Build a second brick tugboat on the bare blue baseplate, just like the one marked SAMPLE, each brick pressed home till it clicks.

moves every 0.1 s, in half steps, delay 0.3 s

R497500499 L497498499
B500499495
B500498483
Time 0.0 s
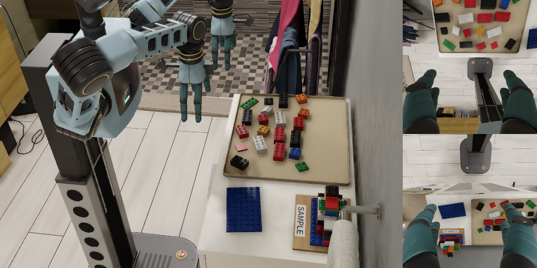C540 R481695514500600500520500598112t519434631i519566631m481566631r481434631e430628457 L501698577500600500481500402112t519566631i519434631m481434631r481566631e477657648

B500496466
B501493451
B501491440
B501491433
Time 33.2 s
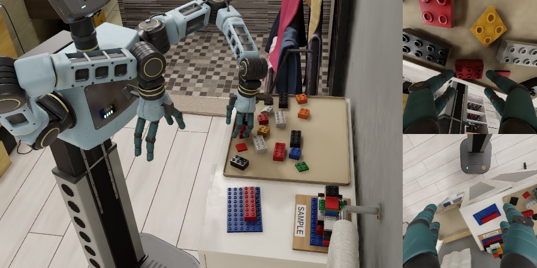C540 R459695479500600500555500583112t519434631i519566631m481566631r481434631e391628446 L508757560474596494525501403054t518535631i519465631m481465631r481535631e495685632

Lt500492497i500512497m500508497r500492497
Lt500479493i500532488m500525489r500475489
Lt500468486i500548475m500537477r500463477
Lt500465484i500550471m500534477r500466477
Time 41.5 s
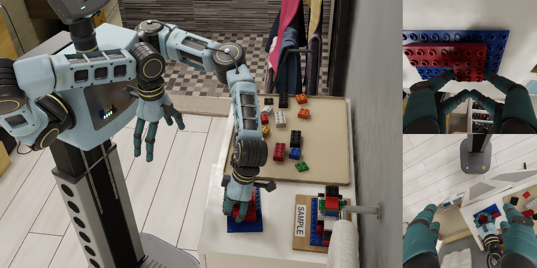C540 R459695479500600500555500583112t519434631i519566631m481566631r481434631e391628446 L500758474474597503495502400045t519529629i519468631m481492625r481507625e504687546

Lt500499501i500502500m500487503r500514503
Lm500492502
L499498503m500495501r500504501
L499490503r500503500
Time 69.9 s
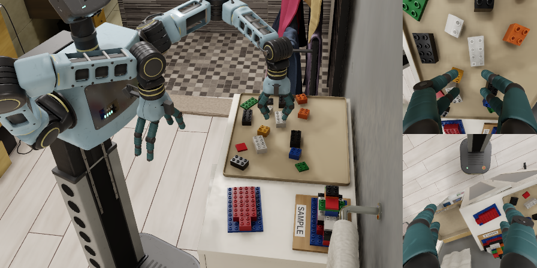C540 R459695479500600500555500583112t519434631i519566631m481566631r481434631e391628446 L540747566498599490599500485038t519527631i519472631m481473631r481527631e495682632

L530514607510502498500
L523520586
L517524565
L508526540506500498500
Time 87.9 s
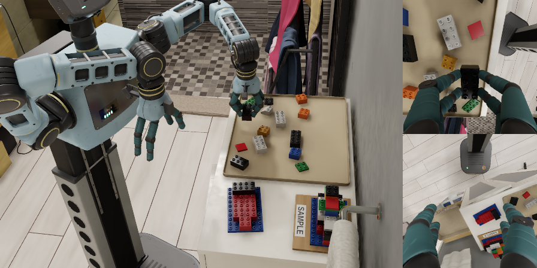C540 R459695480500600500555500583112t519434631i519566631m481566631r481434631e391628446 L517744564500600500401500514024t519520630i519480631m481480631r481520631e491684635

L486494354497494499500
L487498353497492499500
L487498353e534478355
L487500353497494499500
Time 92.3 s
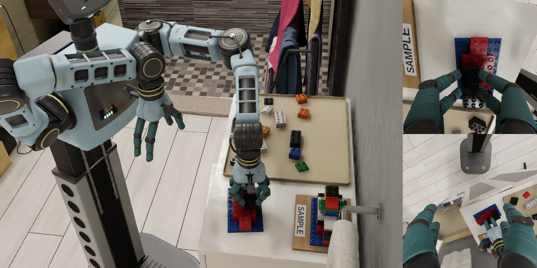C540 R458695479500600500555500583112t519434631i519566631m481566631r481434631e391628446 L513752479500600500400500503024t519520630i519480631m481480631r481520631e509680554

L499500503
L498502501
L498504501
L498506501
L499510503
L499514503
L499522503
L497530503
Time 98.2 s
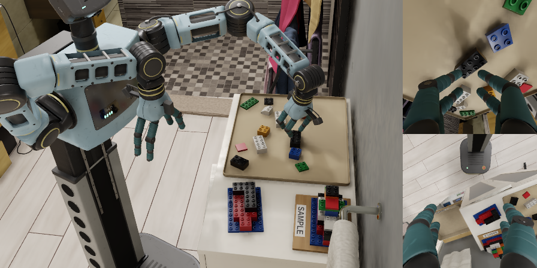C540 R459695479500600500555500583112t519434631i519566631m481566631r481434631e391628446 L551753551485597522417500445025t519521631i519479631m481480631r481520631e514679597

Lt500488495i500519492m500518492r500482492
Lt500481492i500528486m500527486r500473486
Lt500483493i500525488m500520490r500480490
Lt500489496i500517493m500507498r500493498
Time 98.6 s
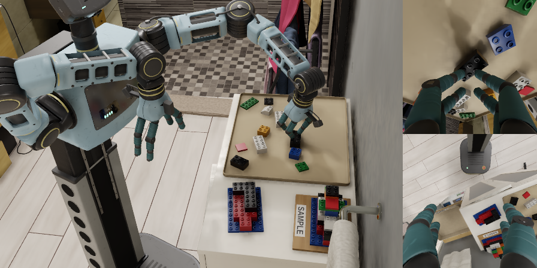C540 R459695479500600500555500583112t519434631i519566631m481566631r481434631e391628446 L551755551485597522417500445014t519515631i519485631m481486630r481514630e514679597

Lm500507497r500493497
Lt500488495i500519492m500508496r500492496
Lt500487495i500520491m500510495r500490495
Li500521491
hold
L498498501i500520491m500509495r500491495
L498490501t500488495i500519492m500509496r500491496
L498482501t500490496i500516493m500505497r500494497
L496474500t500494498i500510497m500499500r500500501
L495464498t500495499i500508498m500498501r500502501
L491450495i500508497
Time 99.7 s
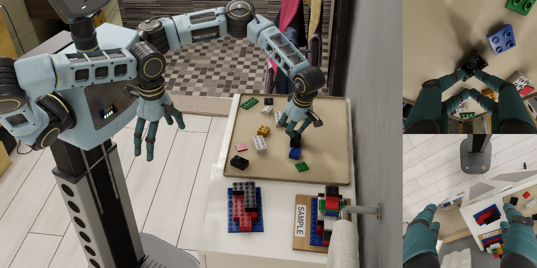C540 R459695479500600500555500583112t519434631i519566631m481566631r481434631e391628446 L551754551485597522417500445014t519515631i519485631m481494627r481506628e514679597

L484440483i500508497
L470436465500498500500t500496498i500507497r500501500
L453442440500496500500i500506498m500499501
L437452418500494500500t500497499m500498501r500502501
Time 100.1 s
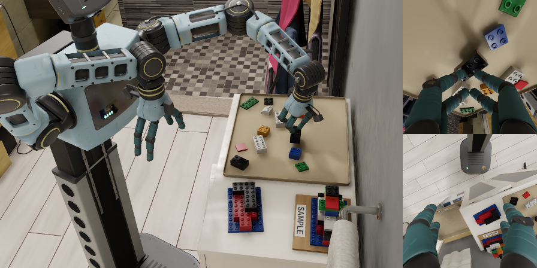C540 R459695479500600500555500583112t519434631i519566631m481566631r481434631e391628446 L551748550486597521417500445014t519515631i519485631m481492628r481508629e514678598

L425464401500494500500m500499500r500501500e504478444
L418474394500492500500t500495498i500508497m500501499r500499499
L416482390500492500500t500495498
L414488389498490501500t500494498i500509497m500503499r500497499
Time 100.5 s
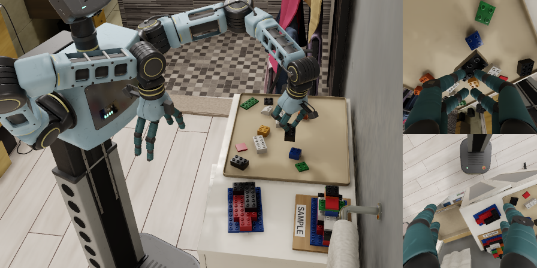C540 R459695480500600500555500583112t519434631i519566631m481566631r481434631e391628446 L544740541485597521418500443014t519515631i519485631m481491629r481509629e514674595

L414492389499490503500t500492497i500512495m500505498r500495498
L414496389499488503500t500490496i500515494m500507497r500493497
L414498389498488501500t500489496i500517493m500508496r500492497
L414500389498490501500t500488495i500518492m500509496r500492496e483498403
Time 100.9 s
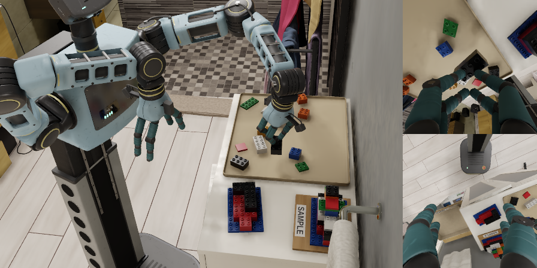C540 R459695479500600500555500583112t519434631i519566631m481566631r481434631e391628446 L531737523485597521421500439014t519515631i519485631m481492628r481507628e514672585

L414500391498492501500t500489495m500508496
L415502393500492500500t500489496i500517493r500493497
L421506401500492500500
L429510411
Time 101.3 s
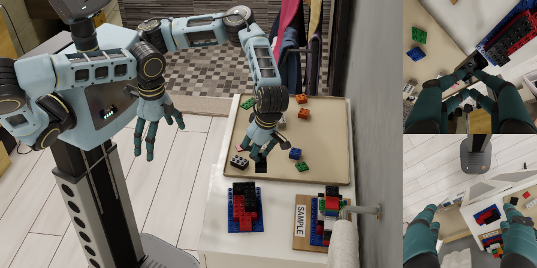C540 R459695479500600500555500583112t519434631i519566631m481566631r481434631e391628446 L518736505483597520424500435014t519515631i519485631m481494628r481506627e513672570

L443516427497496499500
L454522443497496499500t500490496i500516493m500506497r500494497
L469526463
L483524481t500492497i500513495m500503499r500497499
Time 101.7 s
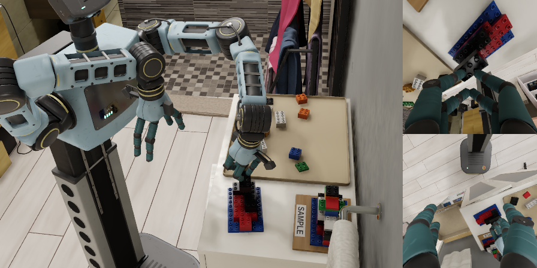C540 R458695479500600500555500583112t519434631i519566631m481566631r481434631e391628446 L506738488482596520427500432014t519515631i519485631m481494628r481506628e508673555

L492518492t500495499i500508497m500499501r500502501
L496510500t500496499i500507498m500497501r500503501
hold
Lt500497499i500506498r500502501
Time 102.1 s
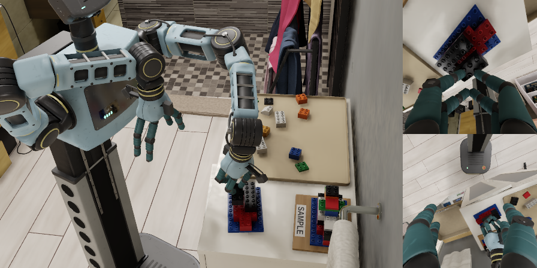C540 R458695479500600500555500583112t519434631i519566631m481566631r481434631e391628446 L501742482482597519428500431014t519515631i519485631m481493628r481506628e505675547

hold
Lm500499500
Lr500501500
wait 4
L500498504t500496499m500501500r500499500
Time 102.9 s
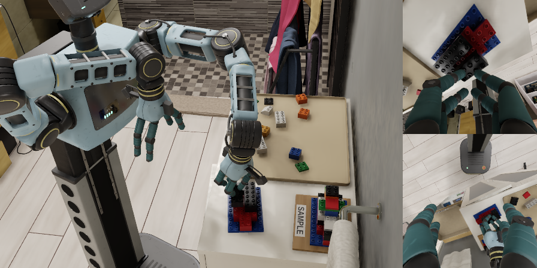C540 R458695479500600500555500583112t519434631i519566631m481566631r481434631e391628446 L501743482482597518428500431014t519515631i519485631m481490629r481510629e505676547

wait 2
L500500504
Lt500497499m500499500r500501500
Li500505498
Lm500498501r500502500
L499500503t500498499
L501504502t500497499
L501510502m500501500r500499500
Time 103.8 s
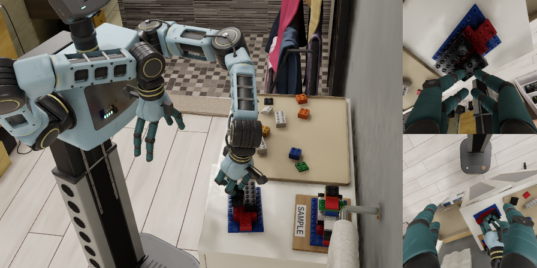C540 R458695479500600500555500583112t519434631i519566631m481566631r481434631e391628446 L501743482482597518428500431014t519515631i519485631m481490629r481510629e505676548

L501516502i500506498m500502499r500498500
L500520504t500496499i500507498
L500520504t500496498
L501516506i500506498
L502510506
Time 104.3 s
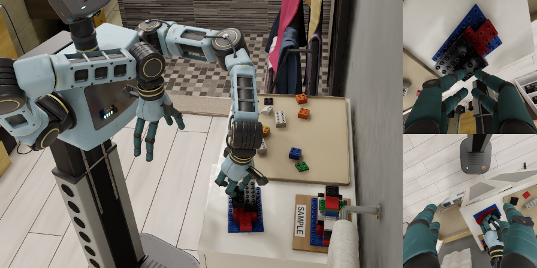C540 R458695479500600500555500583112t519434631i519566631m481566631r481434631e391628446 L501744482482597518428500431014t519515631i519485631m481490629r481510629e505677547

hold
Li500507497m500501499r500499499
L499500503t500495498i500508497m500502499r500498499
hold
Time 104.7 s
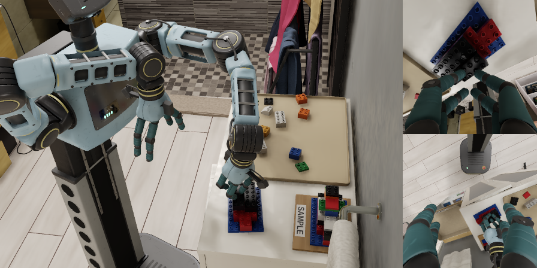C540 R458695479500600500555500583112t519434631i519566631m481566631r481434631e391628446 L502747483482597518428500431014t519515631i519485631m481491629r481509629e505678547

Lt500494498i500509496m500502499r500498499
Li500510496r500498499
hold
Lm500502500
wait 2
L499500503502502499500
L498502501
L498504501
L498506501
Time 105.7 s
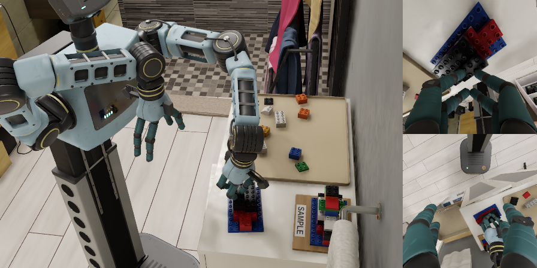C540 R458695479500600500555500583112t519434631i519566631m481566631r481434631e391628446 L502747483482597518428500431014t519515630i519485631m481493628r481507628e505678548

L499510503
L497514503
L498522505i500509497m500501500r500499500
L496530506t500493498i500511496m500503499r500497499
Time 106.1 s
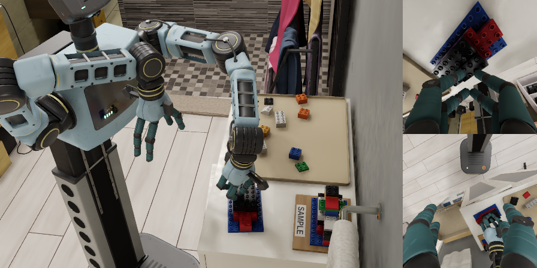C540 R458695479500600500555500583112t519434631i519566631m481566631r481434631e391628446 L502748483483597519427501431014t519515630i519485631m481493628r481507628e505679547

L496532506t500491497i500514495m500505498r500495498
Lt500489496i500517493m500508496r500492496
Lt500488496i500520492m500510495r500490495
Lt500486494i500524489m500513492r500486492
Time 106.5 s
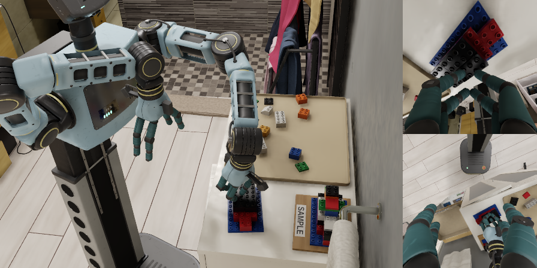C540 R458695479500600500555500583112t519434631i519566631m481566631r481434631e391628446 L502749483483597519427501431014t519515630i519485630m481493628r481507628e505679547

Lt500484493i500527487m500515491r500484491
Lt500483493m500516491
L498518505t500485494i500525489m500513492r500486492
L500506504t500492498i500514495m500503498r500496498
L501500502t500501501i500502500m500491503r500508503
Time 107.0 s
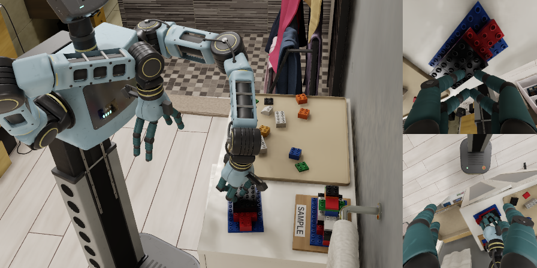C540 R458695479500600500555500583112t519434631i519566631m481566631r481434631e391628446 L502750483484597518427501431014t518514630i519484630m481495627r481506627e505680547

Lt500504501i500497501m500487503r500513503
L499494503t500505501m500489503
L499486503i500496502r500507502
L498476510t500504501r500503501
L499468522500498500500t500501501i500499501
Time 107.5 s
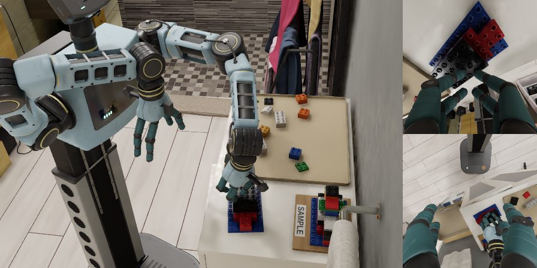C540 R459695479500600500555500583112t519434631i519566631m481566631r481434631e391628446 L502750483483597519427501431015t518516630i519484630m481486630r481514630e505680547

L500468546500496500500t500508500i500491499m500490500r500510500
L504474575500494500500i500492499e532468569
L505482602500492500500
L505490624501490502500i500497500r500503500
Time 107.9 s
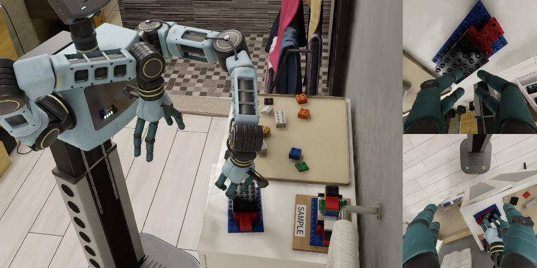C540 R458695479500600500555500583112t519434631i519566631m481566631r481434631e391628446 L502746484483597519428501431023t518520631i519481632m481482631r481519631e505678548

L506496637501490502500
L505502639501488502500
L504510631501490502500
L502520617501490502500
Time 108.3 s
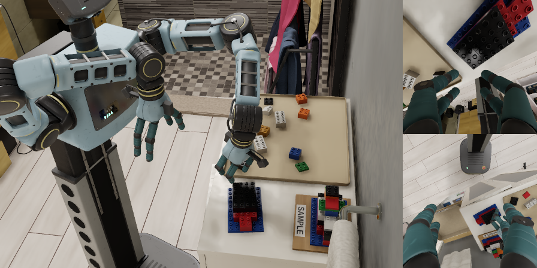C540 R458695479500600500555500583112t519434631i519566631m481566631r481434631e390628446 L503743500482597518431501428038t518527631i519473631m481473631r481527631e511673562

L501530593501492502500
L500540567
L499540544503496501500
L499534522
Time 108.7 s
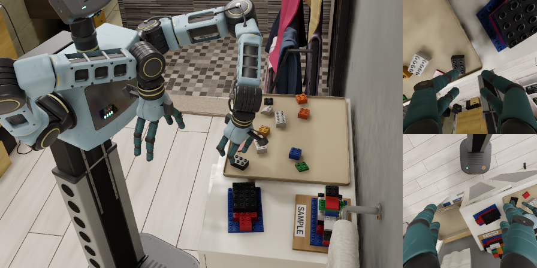C540 R459695479500600500555500583112t519434631i519566631m481566631r481434631e390628446 L504745520481597516435500424038t518527631i519473631m481472631r481527631e514672583

L499524509
hold
hold
hold
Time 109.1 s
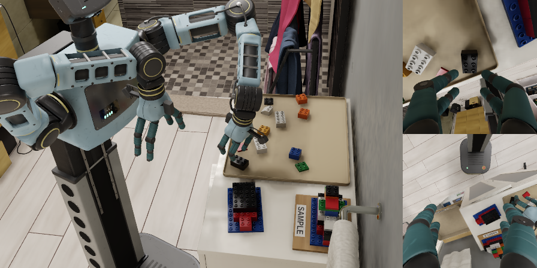C540 R459695479500600500555500583112t519434631i519566631m481566631r481434631e391628446 L504751527480597516437500423038t518527631i519473631m481472631r481527631e514675591

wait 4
L497498499
hold
hold
hold
L499510498500498500500
L501520497499496498500
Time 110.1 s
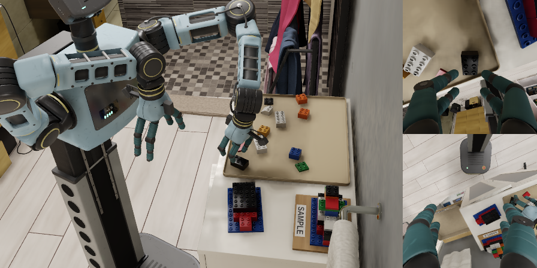C540 R459695479500600500555500583112t519434631i519566631m481566631r481434631e391628446 L504752527480597517437500423038t518527631i519473631m481472631r481527631e514676590

L501528497e502504488
L499532498
L498524501
L498516501498500501500t500495500i500505500m500504500r500495500
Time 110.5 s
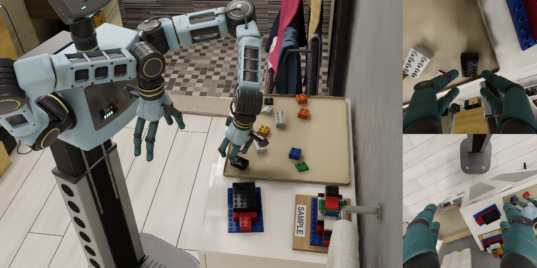C540 R459695479500600500555500583112t519434631i519566631m481566631r481434631e391628446 L504754527480597517437500422038t518527631i519473631m481472631r481527631e515676590

L498508501
Lt500495500i500505500m500504500r500495500
Lt500495500i500505500m500504500r500495500
Lt500501500i500501500m500504500r500495500
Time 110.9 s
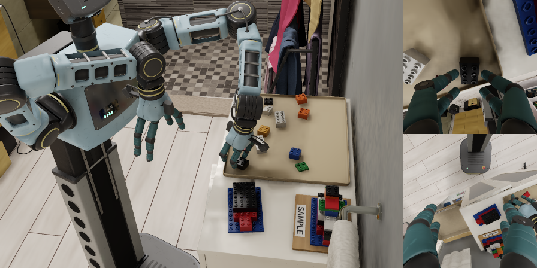C540 R459695479500600500555500583112t519434631i519566631m481566631r481434631e391628446 L504758526480597516438500421034t518525631i519475631m481474631r481525631e515677589

Lt500501500i500499500m500504500r500495500
Lm500504500r500495500
Lm500504501r500495500
Li500501500m500504500r500495500
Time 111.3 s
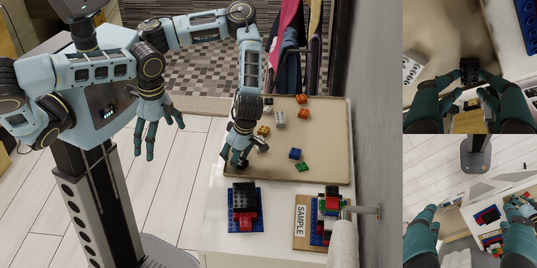C540 R459695479500600500555500583112t519434631i519566631m481566631r481434631e391628446 L504758526480597515438500421030t518523631i519477631m481479631r481519631e515677589

Lm500505500r500495500
Lm500505500r500495500
Lm500505500
Lm500505500
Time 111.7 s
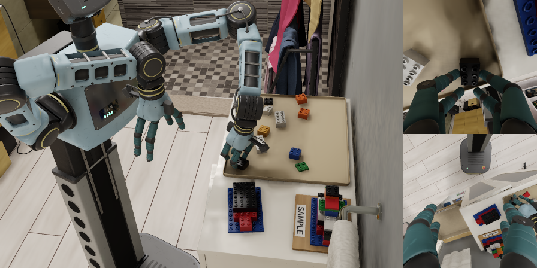C540 R459695479500600500555500583112t519434631i519566631m481566631r481434631e391628446 L504758526480597515438500421031t518523631i519476631m481483631r481514631e515677589

Lt500488496i500520493m500517492r500483492
Lt500475489i500537481m500531479r500468478
Lt500467482i500546468m500538467r500461465
Lm500535469r500464467
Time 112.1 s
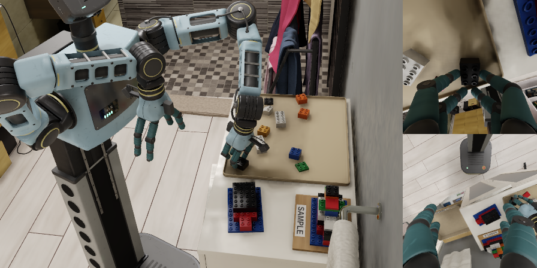C540 R459695479500600500555500583112t519434631i519566631m481566631r481434631e391628446 L504758526480597515438500421030t518523631i519477631m481490631r481509631e515677589

L496494502t500469484i500546468m500535470r500464468
L496486502
L498472501500494500500
L498458501500484500500
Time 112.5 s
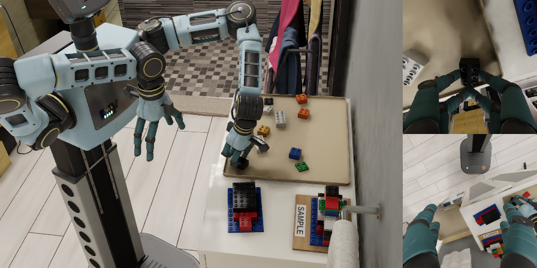C540 R459695479500600500555500583112t519434631i519566631m481566631r481434631e391628446 L504758526480597515438500421024t518520629i519479631m481495628r481504628e515677589

L498448496500472500500
L498444490500462500500
L500448480500454500500
L500454470502450499500
